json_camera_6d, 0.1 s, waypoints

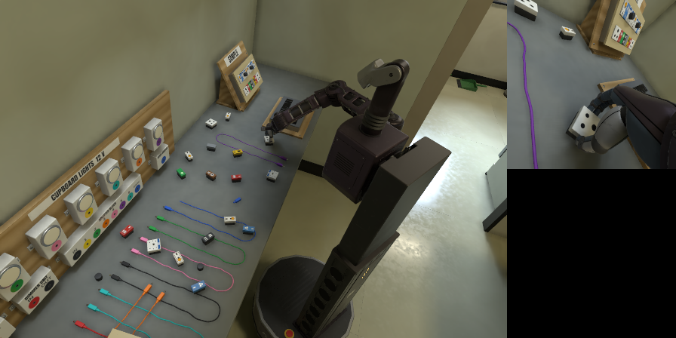R 77 -152 1596, -10 71 69, -17 -70 70, 40, tips 13 13 104, 20 66 105, 5 66 105, -8 34 52, -17 33 47. Base. Camera 1026, 10 -71 -70
{"arm": {"position": [0.077, -0.152, 1.596], "rotation": [-0.981, 0.050, -0.189, -0.169, -0.698, 0.696], "gripper": 0.040, "thumb": [0.013, 0.013, 0.104], "index": [0.020, 0.066, 0.105], "middle": [0.005, 0.066, 0.105], "ring": [-0.008, 0.034, 0.052], "little": [-0.017, 0.033, 0.047]}, "base": [0.000, 0.000, 0.000]}

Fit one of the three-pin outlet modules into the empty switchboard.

{"arm": {"position": [0.079, -0.161, 1.588], "rotation": [-0.983, 0.044, -0.176, -0.156, -0.704, 0.693], "gripper": 0.025, "thumb": [0.014, 0.026, 0.102], "index": [0.019, 0.059, 0.104], "middle": [0.005, 0.060, 0.104], "ring": [-0.008, 0.034, 0.050], "little": [-0.016, 0.033, 0.046]}, "base": [0.000, 0.000, 0.000]}
